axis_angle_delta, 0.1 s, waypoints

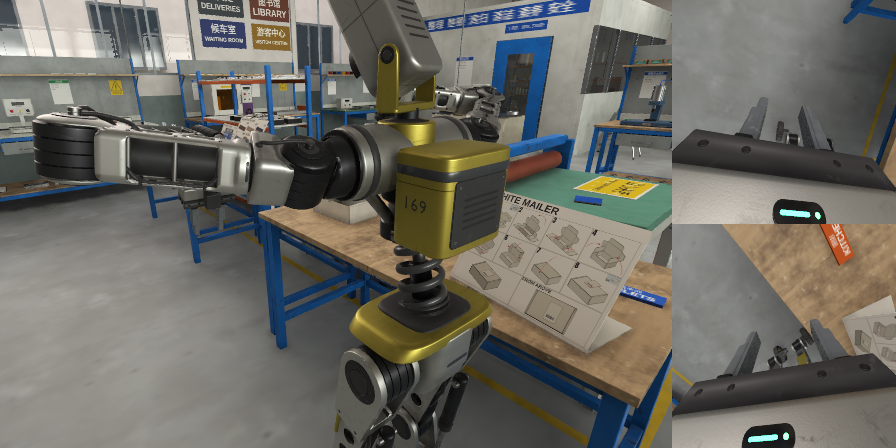R 347 -238 348, 22 -10 -97, -43 -90 -1, 70. L 395 267 267, 31 -1 -95, -5 -100 -1, 44. Base. Camera -443 528 576, 75 -57 -35, -61 -79 -1

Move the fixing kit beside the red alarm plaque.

right position: 0.0 0.0 0.0; rotation: -0.96 -0.14 -0.25 0.1
left position: 0.0 0.0 0.0; rotation: -0.44 -0.89 -0.15 0.1
base: -5.9 0.5 -10.6
